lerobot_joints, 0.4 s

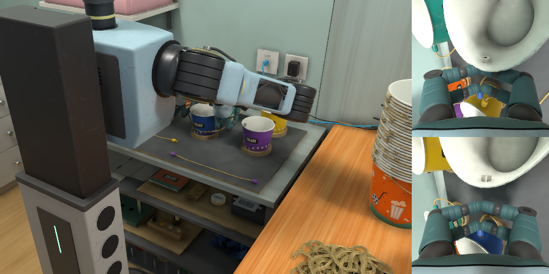R joints 63 35 -88 108 -147 79 76, 512 -94 76, 53 -4 -85, -85 -7 -53, 0, tips 19 -3 109, 19 6 110, -19 6 109, -19 -6 109. L joints 80 31 -106 109 -141 72 -85, 511 81 84, 56 3 -83, -83 -4 -56, 0, tips 19 4 110, 19 -7 111, -19 -7 110, -19 7 110. Torso joints 646. Base. Camera -578 -630 707, 75 44 -50, 51 -86 1
{"right_j1.pos": 63.2, "right_j2.pos": 34.6, "right_j3.pos": -88.1, "right_j4.pos": 107.8, "right_j5.pos": -147.3, "right_j6.pos": 78.9, "right_j7.pos": 75.8, "right_grip.pos": 0, "right_thumb_x.pos": 18.6, "right_thumb_y.pos": -3.4, "right_thumb_z.pos": 109.2, "right_index_x.pos": 18.6, "right_index_y.pos": 6.2, "right_index_z.pos": 110.2, "right_middle_x.pos": -18.6, "right_middle_y.pos": 5.6, "right_middle_z.pos": 108.7, "right_ring_x.pos": -18.6, "right_ring_y.pos": -5.7, "right_ring_z.pos": 108.6, "left_j1.pos": 80.2, "left_j2.pos": 31.3, "left_j3.pos": -106.2, "left_j4.pos": 108.8, "left_j5.pos": -141.0, "left_j6.pos": 72.4, "left_j7.pos": -85.1, "left_grip.pos": 0, "left_thumb_x.pos": 18.6, "left_thumb_y.pos": 4.4, "left_thumb_z.pos": 109.6, "left_index_x.pos": 18.6, "left_index_y.pos": -6.6, "left_index_z.pos": 110.6, "left_middle_x.pos": -18.6, "left_middle_y.pos": -7.0, "left_middle_z.pos": 109.6, "left_ring_x.pos": -18.6, "left_ring_y.pos": 6.9, "left_ring_z.pos": 109.6, "t1.pos": 646.2, "forward.pos": 0.0, "left.pos": 0.0, "turn_left.pos": 0.0}

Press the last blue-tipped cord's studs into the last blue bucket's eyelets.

{"right_j1.pos": 63.3, "right_j2.pos": 33.6, "right_j3.pos": -88.2, "right_j4.pos": 107.3, "right_j5.pos": -147.3, "right_j6.pos": 79.4, "right_j7.pos": 76.0, "right_grip.pos": 0, "right_thumb_x.pos": 18.6, "right_thumb_y.pos": 5.8, "right_thumb_z.pos": 101.1, "right_index_x.pos": 18.6, "right_index_y.pos": -9.2, "right_index_z.pos": 96.7, "right_middle_x.pos": -18.6, "right_middle_y.pos": -7.3, "right_middle_z.pos": 97.5, "right_ring_x.pos": -18.6, "right_ring_y.pos": 7.1, "right_ring_z.pos": 97.5, "left_j1.pos": 80.1, "left_j2.pos": 30.6, "left_j3.pos": -106.1, "left_j4.pos": 108.3, "left_j5.pos": -141.0, "left_j6.pos": 72.7, "left_j7.pos": -84.9, "left_grip.pos": 0, "left_thumb_x.pos": 18.6, "left_thumb_y.pos": 1.1, "left_thumb_z.pos": 107.4, "left_index_x.pos": 18.6, "left_index_y.pos": -1.0, "left_index_z.pos": 107.0, "left_middle_x.pos": -18.6, "left_middle_y.pos": -2.9, "left_middle_z.pos": 107.2, "left_ring_x.pos": -18.6, "left_ring_y.pos": 2.8, "left_ring_z.pos": 107.2, "t1.pos": 646.1, "forward.pos": 0.0, "left.pos": 0.2, "turn_left.pos": 0.0}
